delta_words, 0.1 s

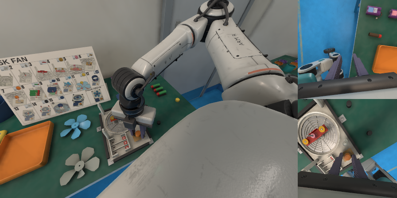R -45 399 185, 0 100 0, 96 0 -27, 33. L -408 309 -117, 0 100 -1, -67 1 74, 40. Base. Head -42 46. Camera 444, 0 72 69, 100 0 0

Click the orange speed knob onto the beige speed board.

R up 2 tipaway 0 open 11 L right 0 B500500500
